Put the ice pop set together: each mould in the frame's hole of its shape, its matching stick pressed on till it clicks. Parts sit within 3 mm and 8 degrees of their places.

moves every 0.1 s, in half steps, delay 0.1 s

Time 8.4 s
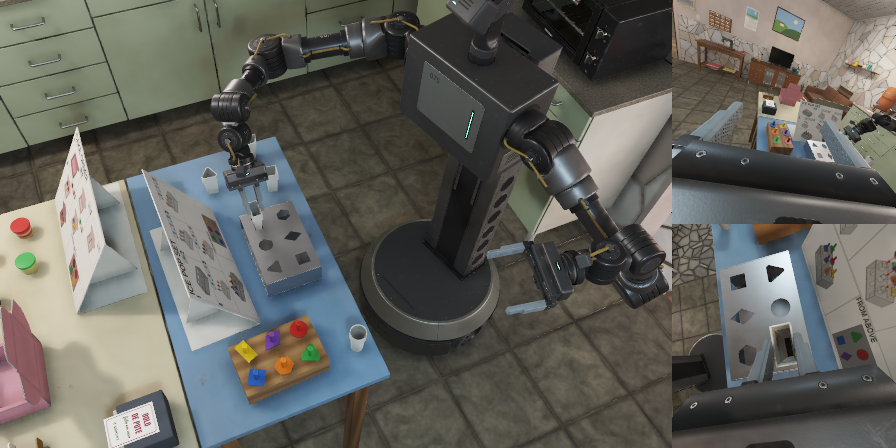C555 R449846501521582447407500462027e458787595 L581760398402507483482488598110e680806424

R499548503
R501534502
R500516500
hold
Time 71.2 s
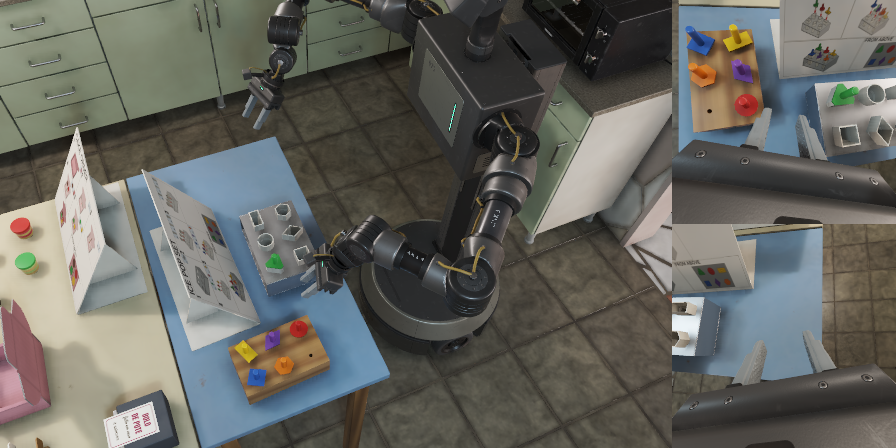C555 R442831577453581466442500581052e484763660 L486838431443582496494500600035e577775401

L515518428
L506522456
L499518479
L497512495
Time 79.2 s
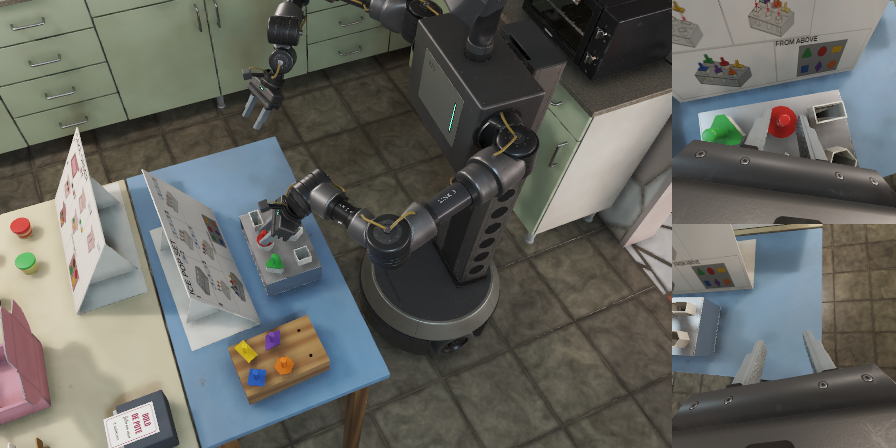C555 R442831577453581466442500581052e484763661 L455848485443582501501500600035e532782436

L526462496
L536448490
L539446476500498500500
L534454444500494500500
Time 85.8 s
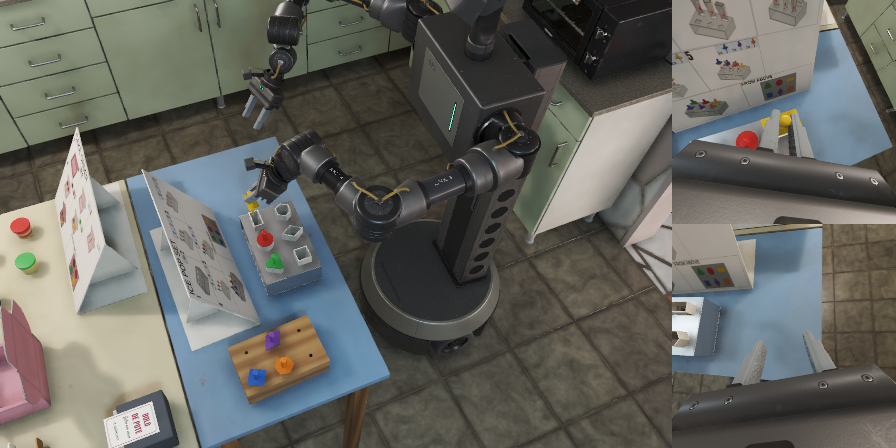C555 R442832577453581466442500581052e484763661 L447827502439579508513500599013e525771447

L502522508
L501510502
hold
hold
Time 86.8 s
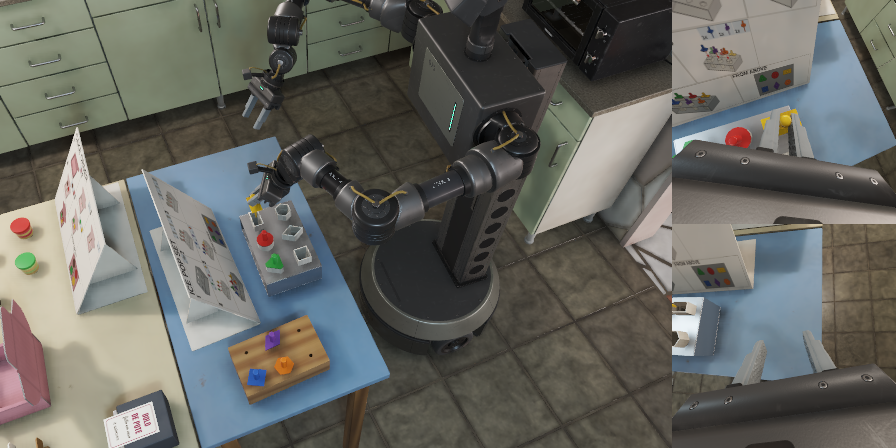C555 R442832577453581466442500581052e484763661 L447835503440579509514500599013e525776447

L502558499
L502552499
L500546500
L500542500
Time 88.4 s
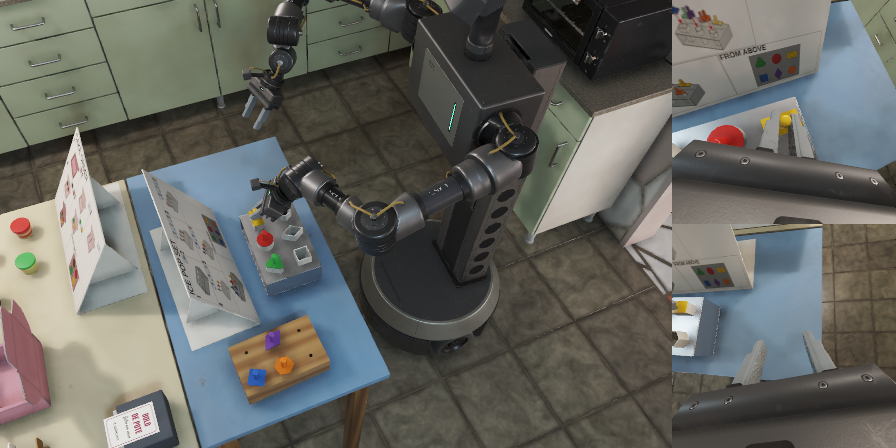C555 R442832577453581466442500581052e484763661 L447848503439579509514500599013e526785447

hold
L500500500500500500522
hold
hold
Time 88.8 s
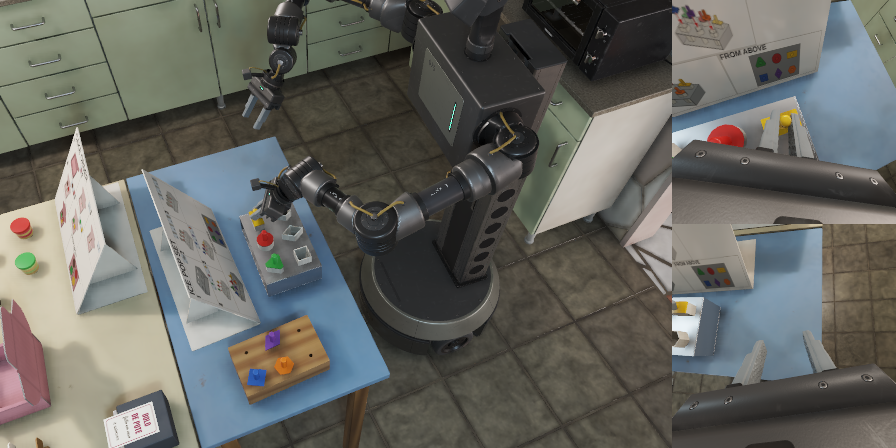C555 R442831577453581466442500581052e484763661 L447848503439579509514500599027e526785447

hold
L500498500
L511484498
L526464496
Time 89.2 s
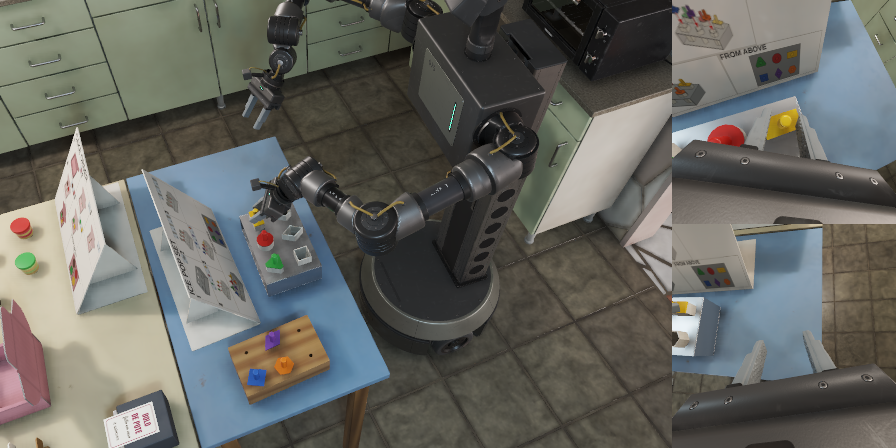C555 R442832577453581466442500581052e484763661 L448847503439579509514500599035e526784447

L542446484500496500500
L550436467500492500500
L545442435500486500500
L536454404499478498500
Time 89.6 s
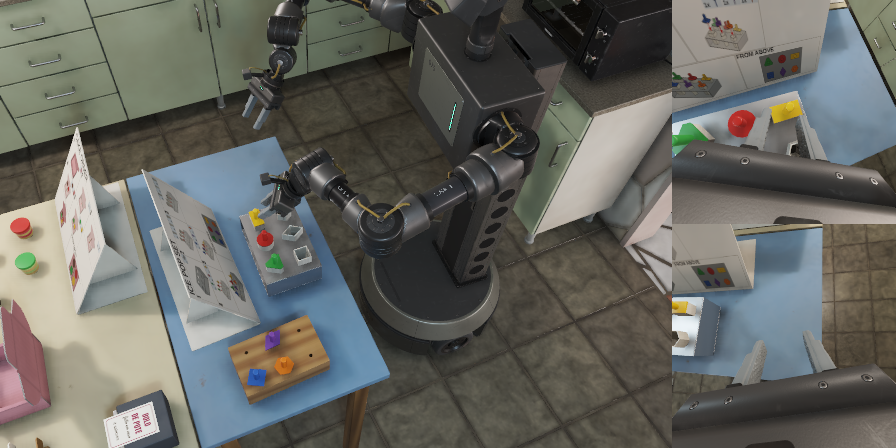C555 R442831577453581466442500581052e484763661 L456836497439579506510500600035e529778439

L522472382501474497500e540470439
L513484371501472497500e545478438
L508494367501472497500e547486439
L506498370499472498500
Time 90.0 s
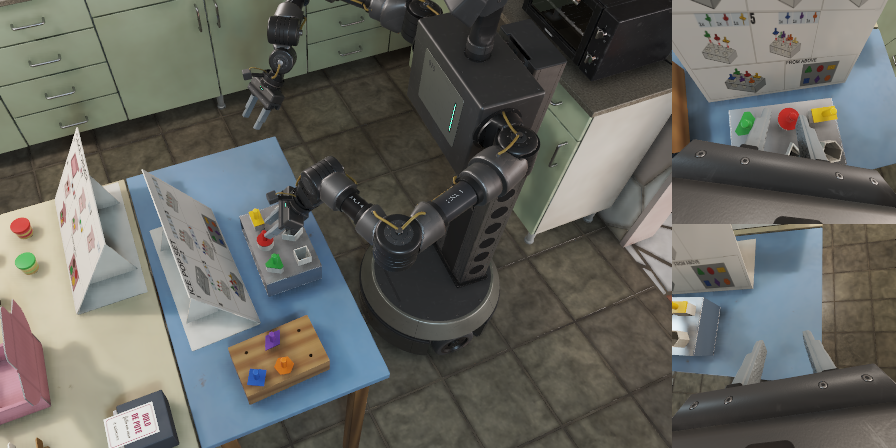C555 R442831577453581466442500581052e484763661 L460832473440580496492499600035e538774427

L506500370499472498500
L503498370500472500500
L503498370500472500500
L504500371499472498500
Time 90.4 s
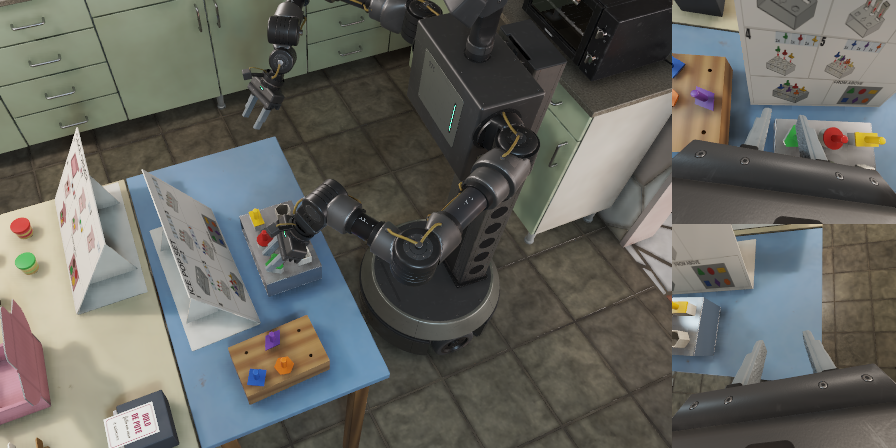C555 R442831577453581466442500581052e484763661 L460832445442580483471499596035e547773419

L504500371499472498500
L504500374500472500500
L504502371500472500500
L505504373500472500500
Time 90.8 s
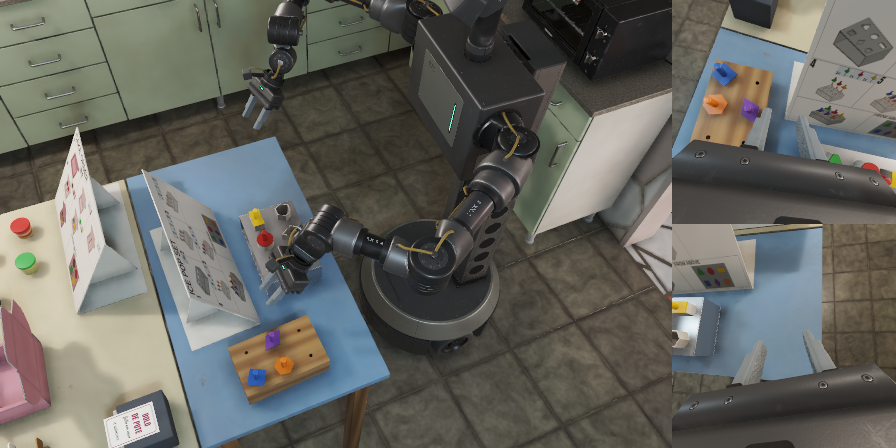C555 R442831577453581466442500581052e484763661 L461832420447581473454500589035e553773414

L503512372499472498500
L501520378499472498500
L501534397499476498500
L498544419498482501500
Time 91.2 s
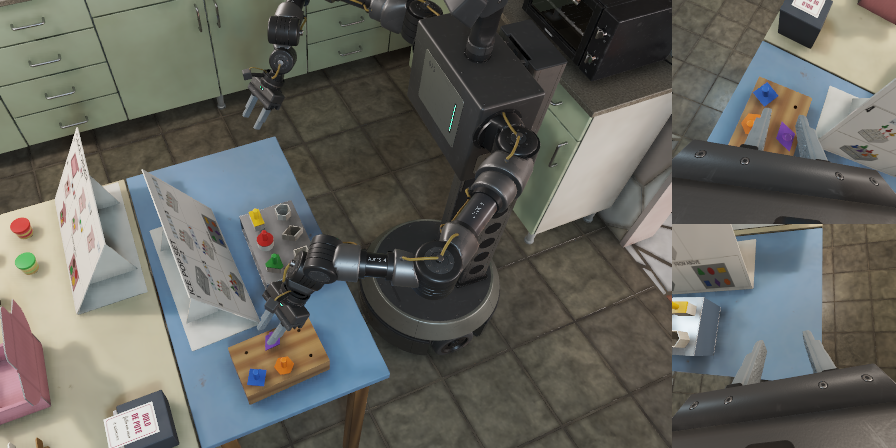C555 R442831577453581466442500581052e484763661 L462836399453581465440500580035e554774413

L496544451498490501500
L497536476
L497518495
hold
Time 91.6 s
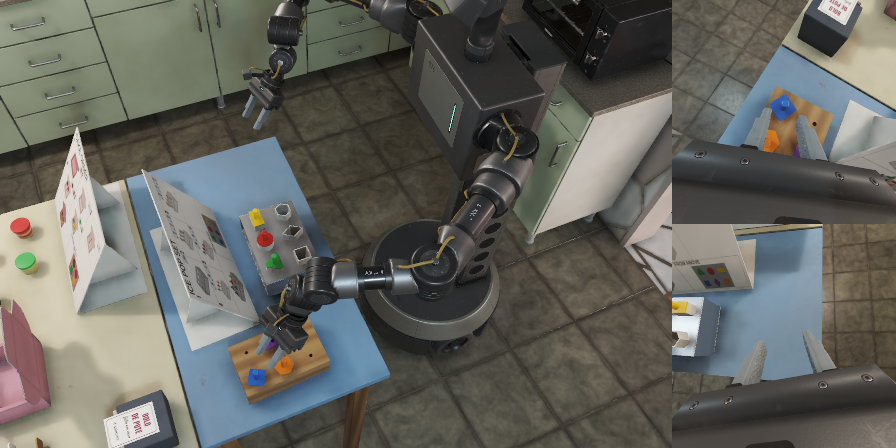C555 R442832577453581466442500581052e484763661 L461843392455581463437500577035e554778414

L499500503
hold
hold
hold
L490518492500498500500
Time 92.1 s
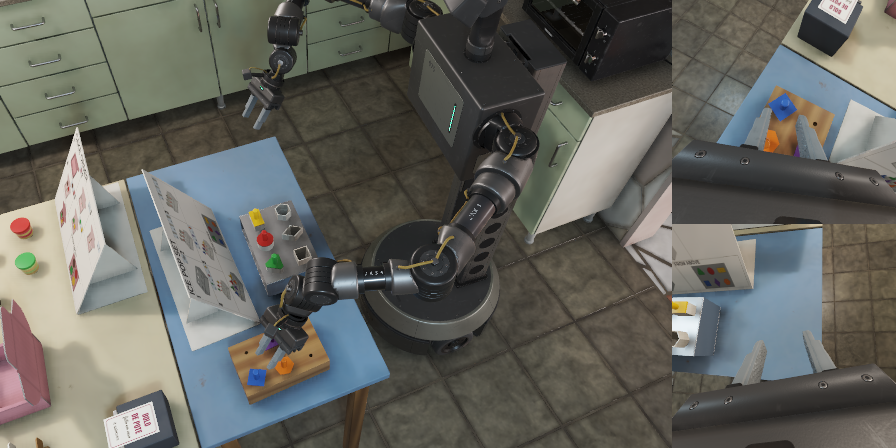C555 R442832577453581466442500581052e484763661 L461843393454581462437500577035e554778414

L480536486
L472552480
L470552478
L476544479
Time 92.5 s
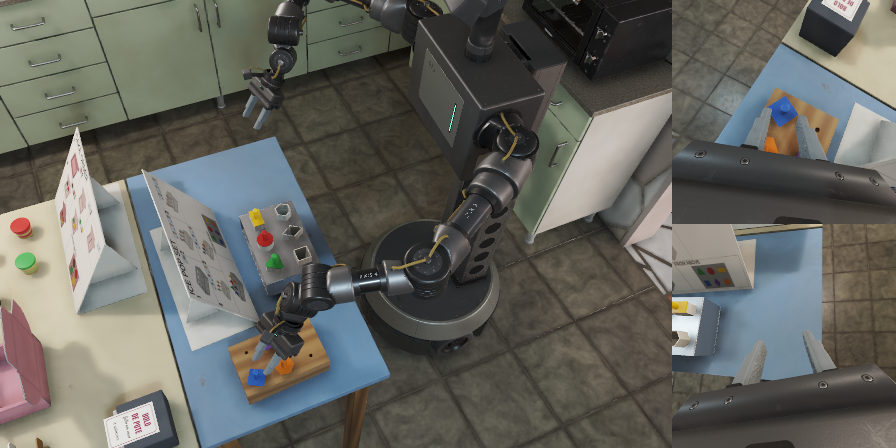C555 R442832577453581466442500581052e484763661 L457850390455581462436500577035e548782418

L485528486
L491514493
hold
hold
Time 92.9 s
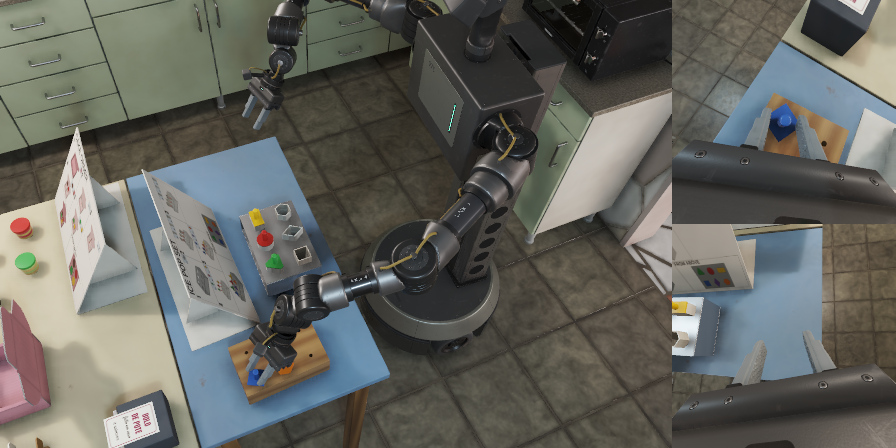C555 R442831577453581466442500581052e484763660 L454855387455581462436500577035e545784422

hold
L502500499500500500471
hold
hold
L500498500
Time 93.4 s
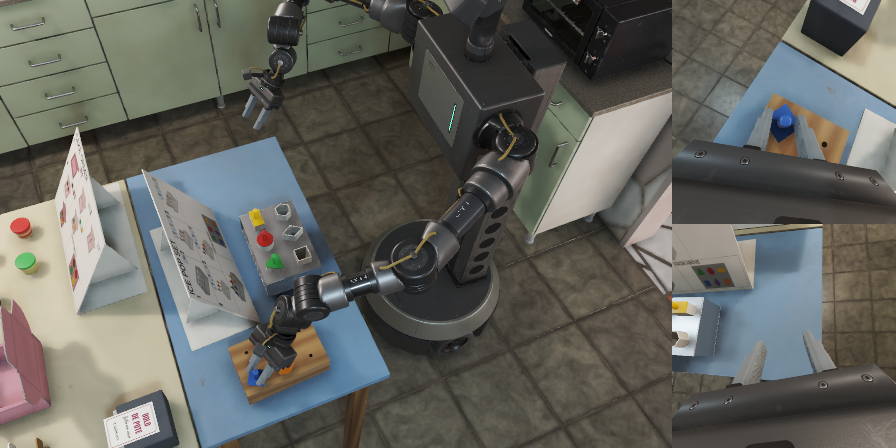C555 R442832577453581466442500581052e484763661 L454855387455581462436500577014e545784421

hold
hold
L500496500
L500482500
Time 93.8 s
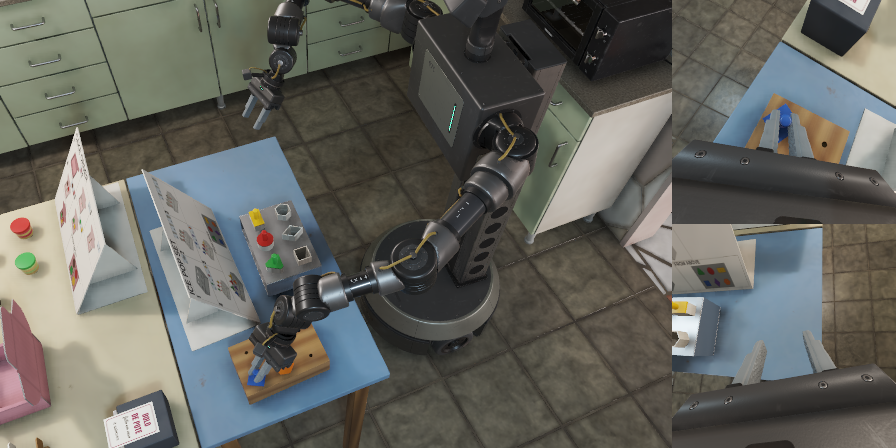C555 R442832577453581466442500581052e484763661 L454855387455581462436500577013e545784421

L500462500
L500438500
L502420503
L503404512502508499500e514438480
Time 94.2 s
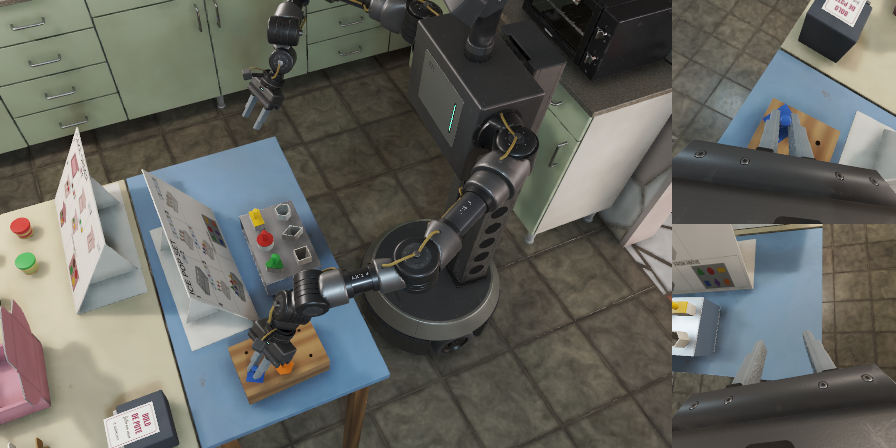C555 R442832577453581466442500581052e484763661 L454845387455581462436500577013e546778419

L508402528502518499500
L514414555502528499500
L523434582500536500500
L530456601500540500500
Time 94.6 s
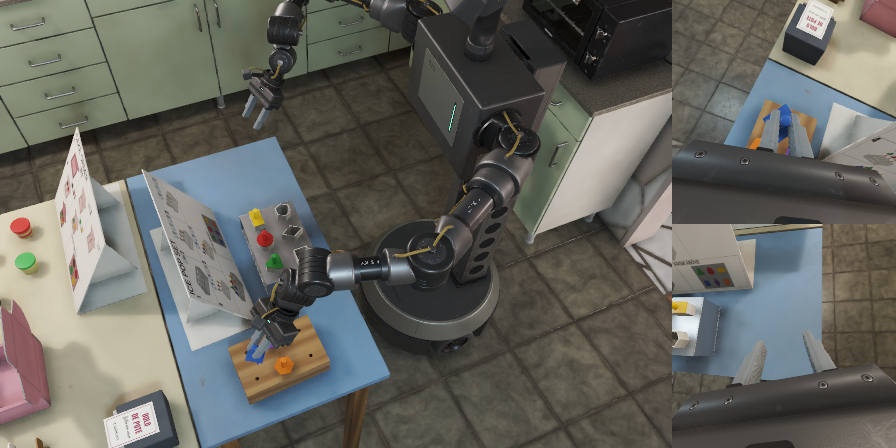C555 R442832577453581466442500581052e484763661 L457827399448581472453500588013e553769413

L533474609502540499500
L533488613502540499500
L532494616502540499500
L534500615502540499500
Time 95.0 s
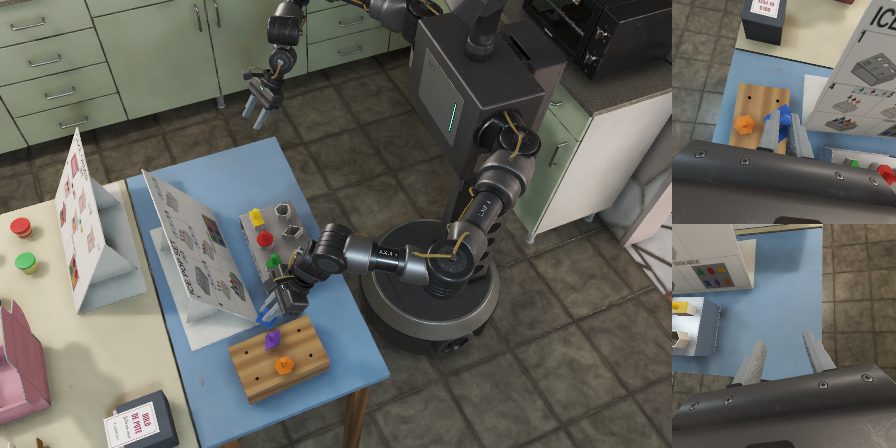C555 R442832577453581466442500581052e484763661 L464824421443581486477501597013e560768409

L535500617502542499500
L535502617502542499500
L535502617500542500500
L537504616500542500500
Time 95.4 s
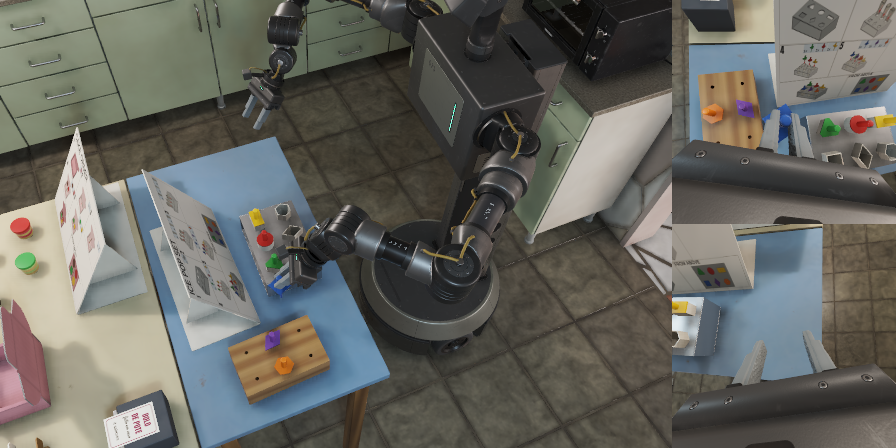C555 R442831577453581466442500581052e484763661 L470824440441581500501501600013e562769408

L538504617502542499500
L538506617502542499500e488502507
L536510614502540499500e484502508
L532514600502532499500
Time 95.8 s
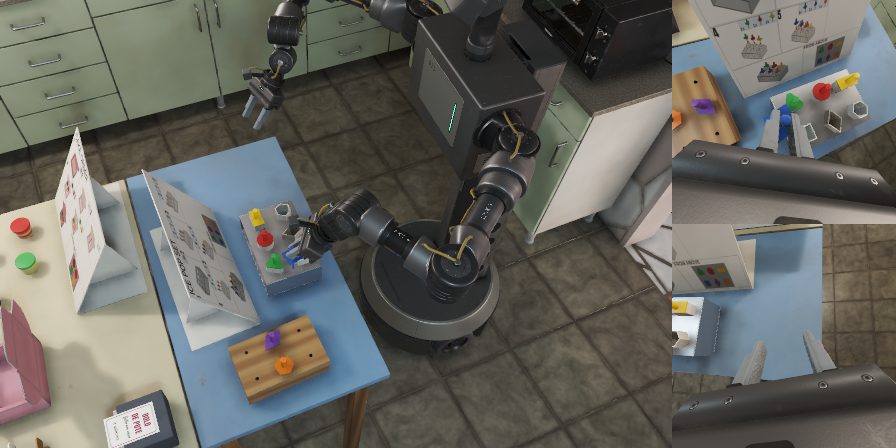C555 R442831577453581466442500581052e484763661 L477825462443581516528501596013e560770409

L527518580502524499500
L517520551500514500500
L509520527
L503512510
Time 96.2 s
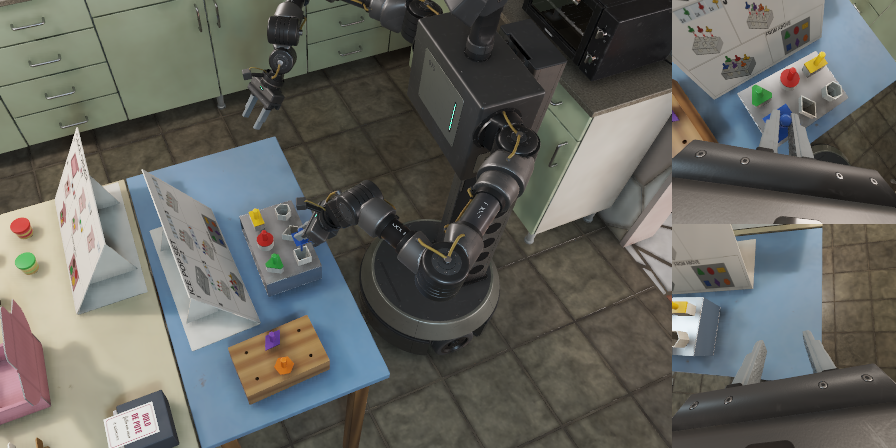C555 R442832577453581466442500581052e484763661 L481828473446581522538501592013e557772411

hold
hold
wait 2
L499518498
L500536500
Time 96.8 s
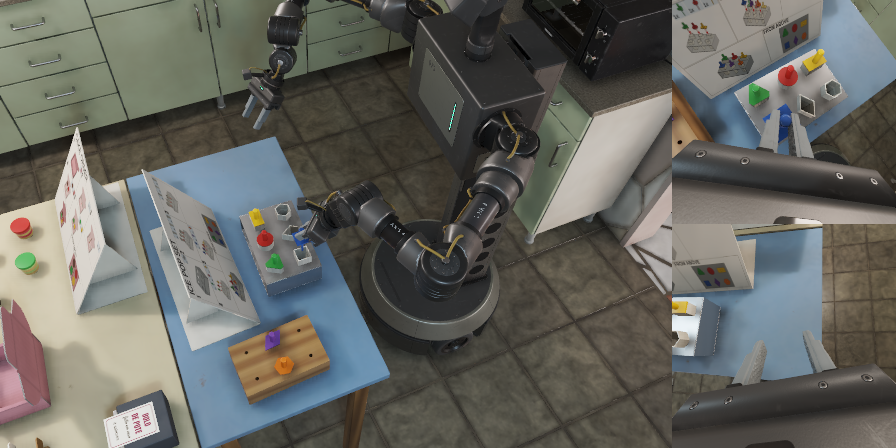C555 R442832577453581466442500581052e484763661 L481829474446581522538500592013e557773411

L500556500
L500558500501502502500
L502560499
L502554499
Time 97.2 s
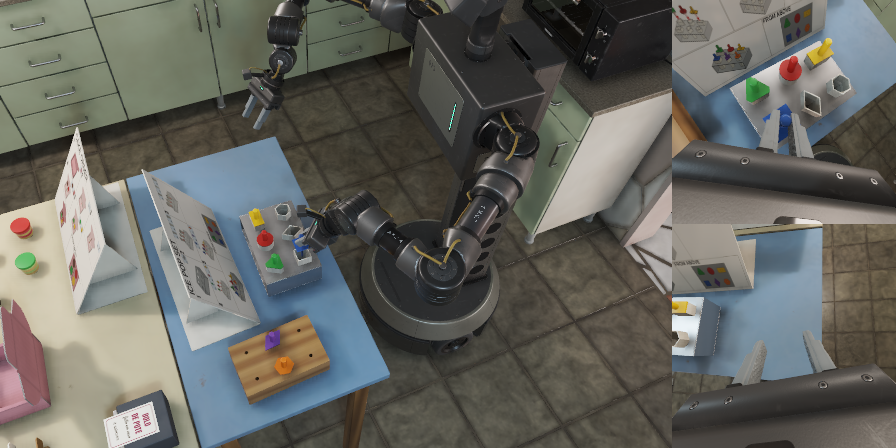C555 R442832577453581466442500581052e484763661 L481841474446581523539500592013e558781411

L502542499
L500530500
L500522500
L500518500
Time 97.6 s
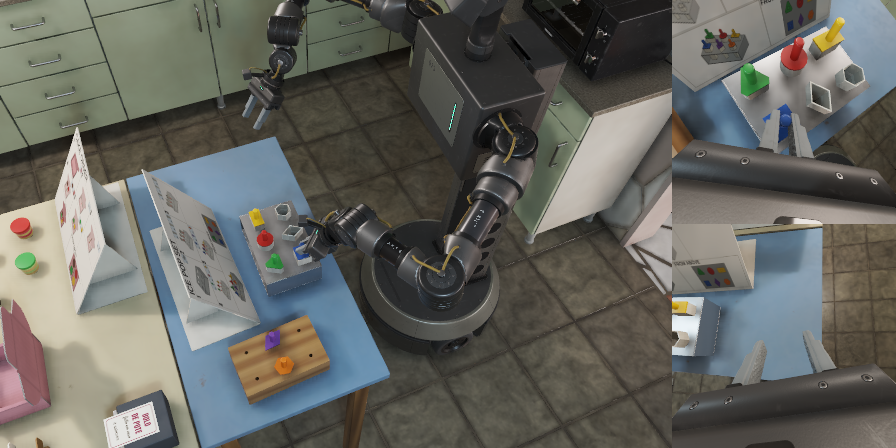C555 R442832577453581466442500581052e484763661 L481847474445581523539500592013e559785411

L502518499
L500524500
L500526500
L500522500
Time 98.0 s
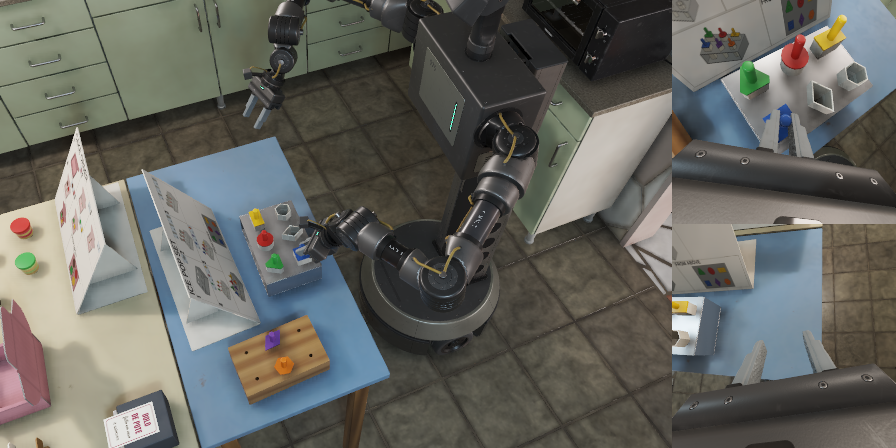C555 R442831577452581466442500581052e484763660 L481848474444580523539500592013e560786411

L500512500
L500502500
L500500500
hold
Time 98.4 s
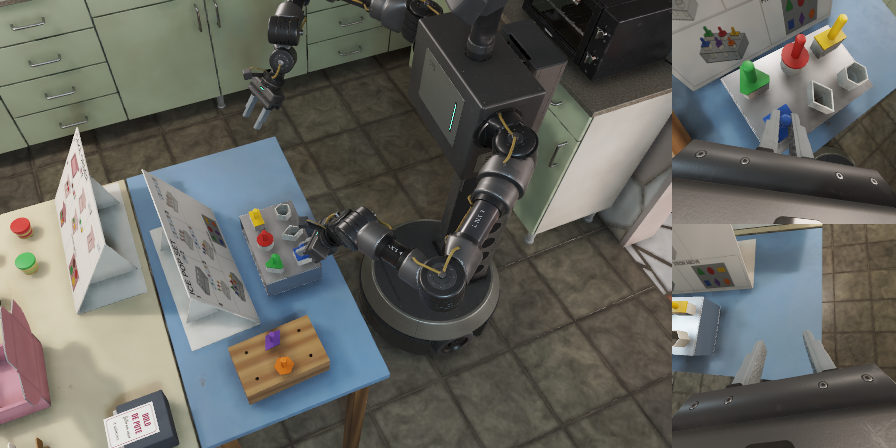C555 R442832577453581466442500581052e484763661 L481848474445581523539500592013e559786411

hold
hold
hold
L500500500499500498522
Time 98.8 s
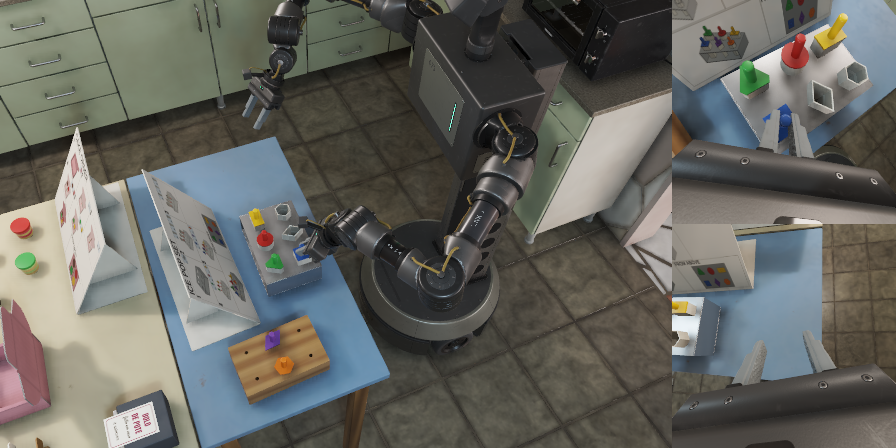C555 R442831577453581466442500581052e484763661 L481848474445581523539500592013e559786411

hold
L500500500500500500500
hold
hold
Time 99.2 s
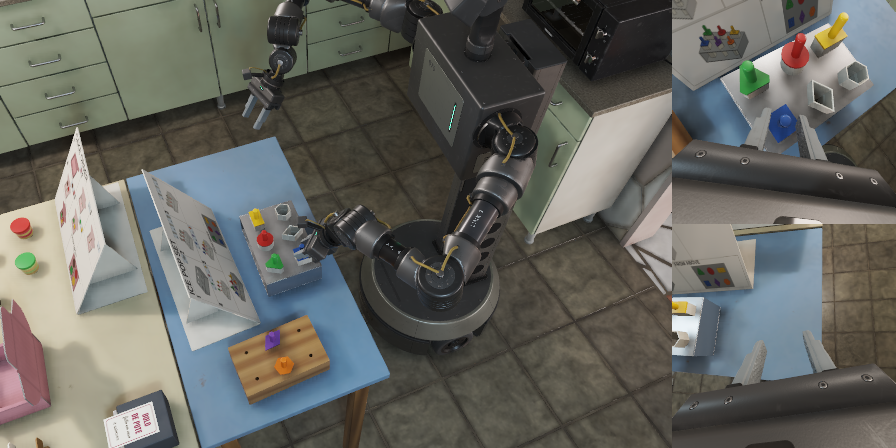C555 R442831577453581466442500581052e484763661 L481848474446581523539500592035e559786411

hold
L508490498
L519472493
L527456484500498500500
L530450473500494500500
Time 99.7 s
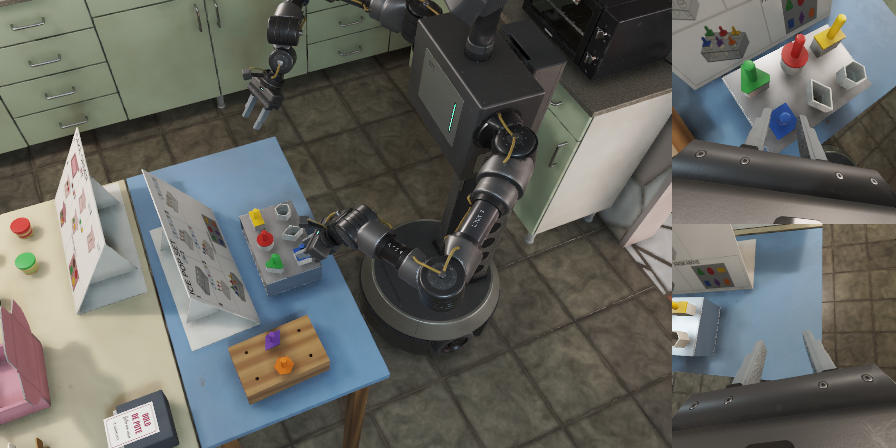C555 R442832577453581466442500581052e484763661 L483845473446581523539500592035e561783409

L520454448500486500500
L502464417499474498500e534462475
L483476391501466497500
L471486382501462497500
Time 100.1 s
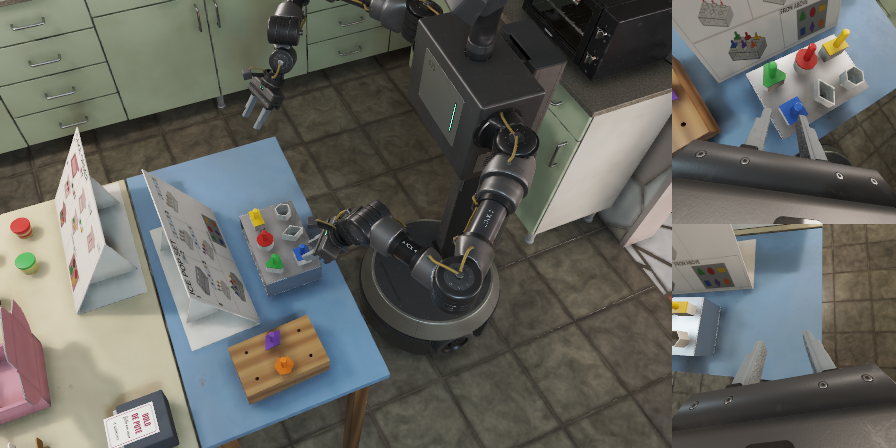C555 R442832577453581466442500581052e484763661 L485836461443581516528500596035e568776405

L466494378499460498500
L465500376499458498500
L464506377499458498500
L462512378499460498500
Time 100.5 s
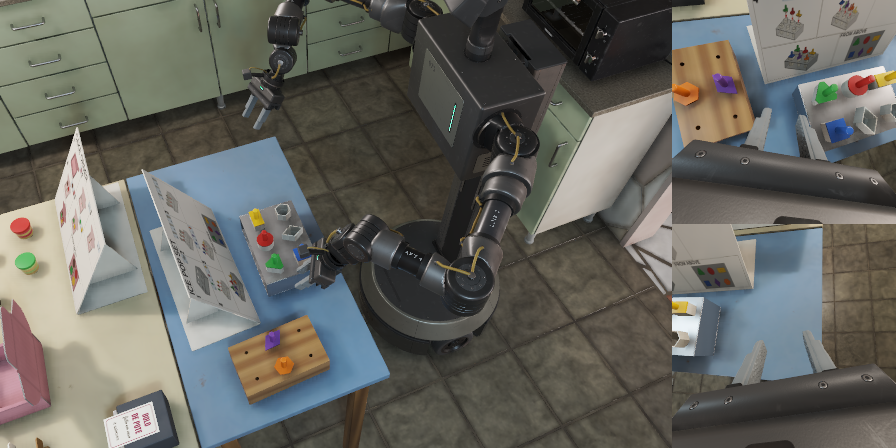C555 R442831577453581466442500581052e484763661 L479835437442582501501500600035e570775404

L465520391499462498500
L469528409498468501500
L476532437498478501500
L484530465498488501500
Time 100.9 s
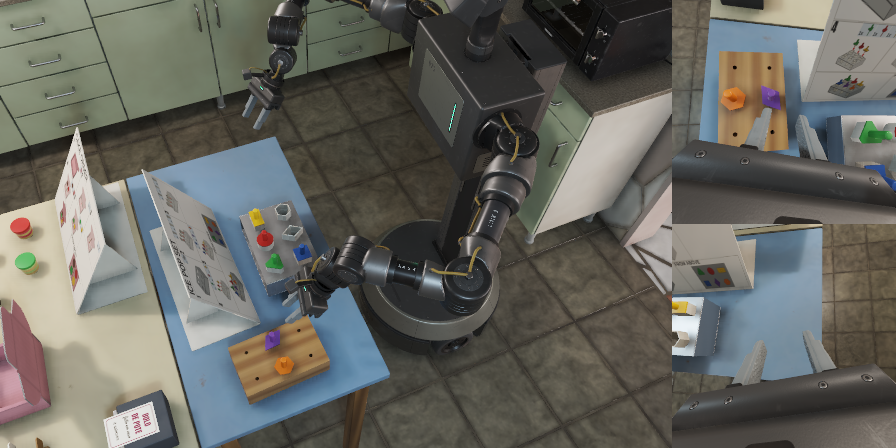C555 R442832577453581466442500581052e484763661 L472840416445582487477500597035e568777405

L492520486
L496510498
hold
hold
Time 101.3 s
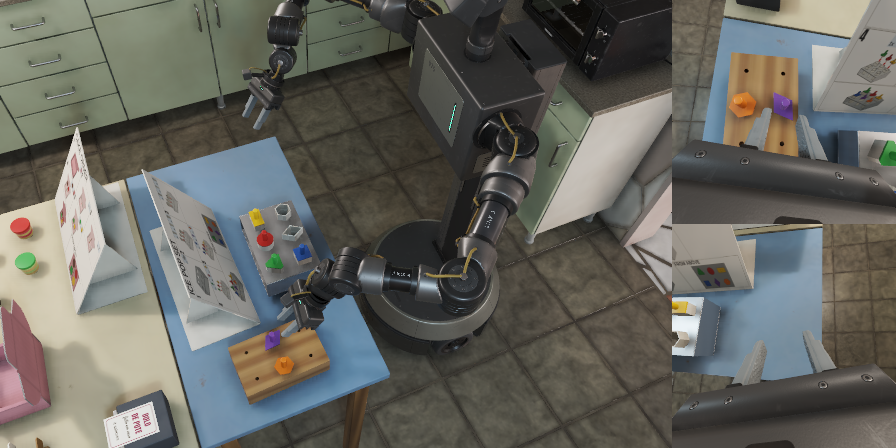C555 R442832577453581466442500581052e484763661 L471843414445582486475500597035e567779405

hold
hold
L487518498
L475536494
L465552493
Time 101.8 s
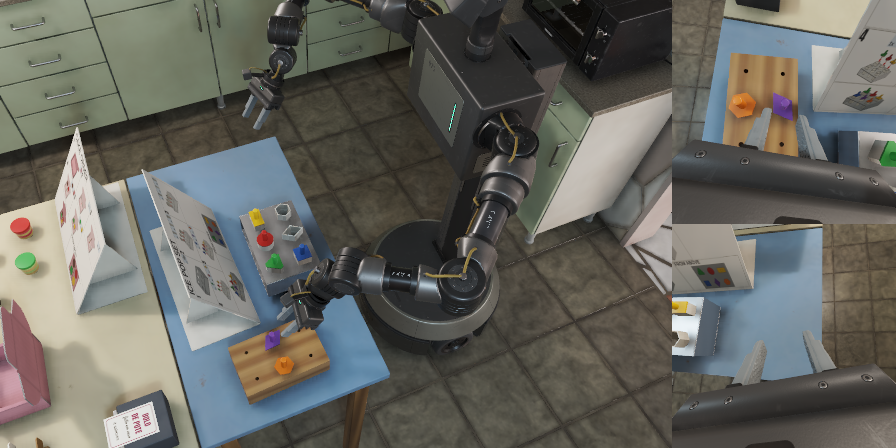C555 R442831577453581466442500581052e484763661 L469845414445582485475500597035e565780407

L464552491
L471542494
L481528495
L491514496
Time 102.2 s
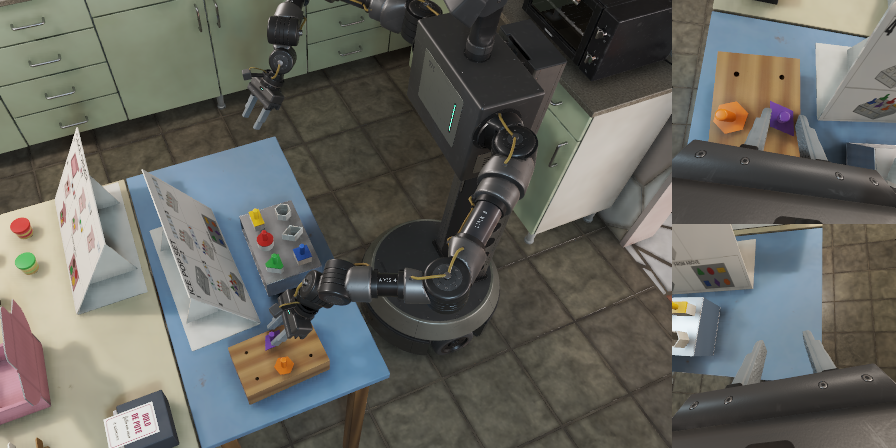C555 R442832577453581466442500581052e484763661 L463854413445582486475500597035e561785410

hold
hold
hold
L500500500500498500471
hold
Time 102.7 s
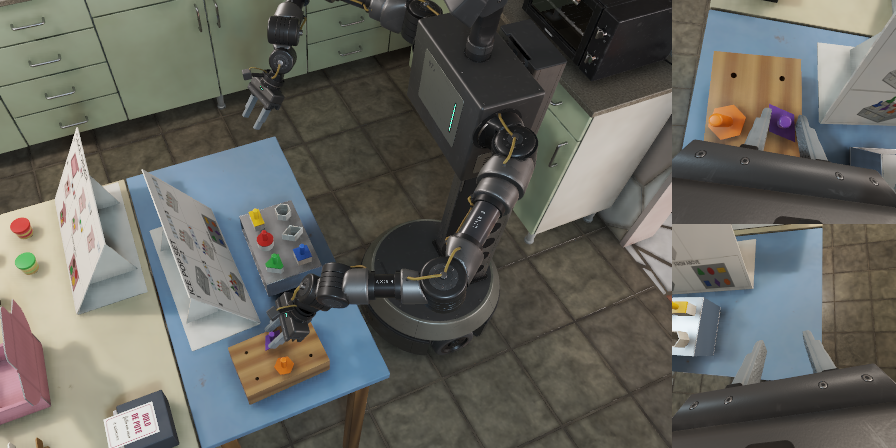C555 R442832577453581466442500581052e484763661 L462856412445582485474500597031e560785410

L500498500500500500500
hold
hold
hold
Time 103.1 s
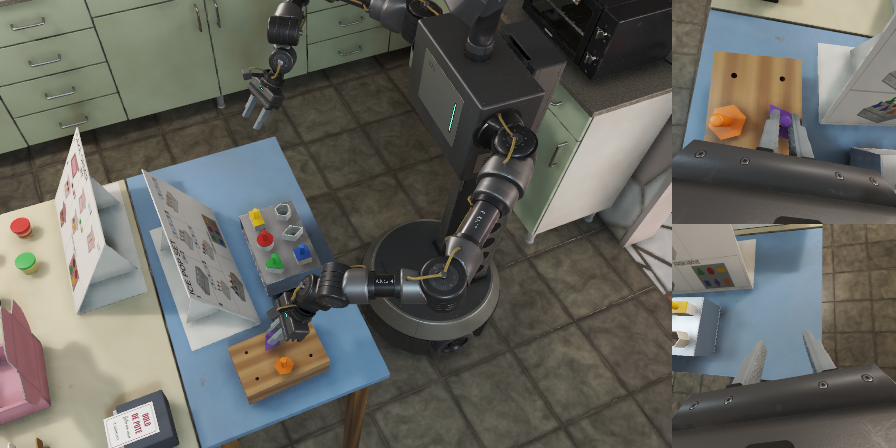C555 R442832577453581466442500581052e484763661 L462855412445582485474500597013e560785410

L500490500
L500470500
L500442500
L501416502e499452494
L501398509500504500500e497442495
